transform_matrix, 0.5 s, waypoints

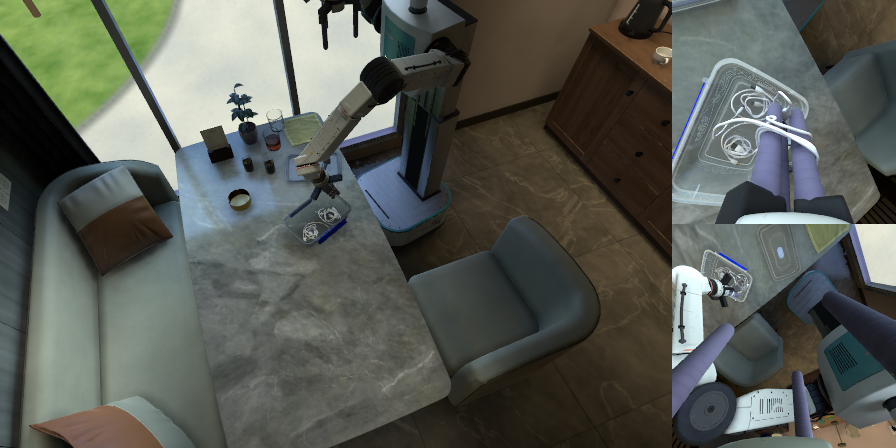R 427 36 1438, 0 0 -100, 0 -100 0, 116. L 582 239 910, -39 3 -92, -77 54 34, 12. Camera 1035 1132 2218, -25 -49 -84, -86 51 -5
right matrix: 1.000 0.000 -0.002 0.427 0.000 -1.000 -0.002 0.036 -0.002 0.002 -1.000 1.438; gripper: 0.116
left matrix: -0.507 -0.770 -0.387 0.582 -0.842 0.539 0.031 0.239 0.185 0.342 -0.922 0.910; gripper: 0.012

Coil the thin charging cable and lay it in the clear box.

right matrix: 1.000 -0.001 -0.002 0.427 -0.001 -1.000 0.000 0.037 -0.002 0.000 -1.000 1.438
left matrix: -0.994 0.061 -0.093 0.596 0.041 0.978 0.203 0.253 0.104 0.198 -0.975 0.881; gripper: 0.007
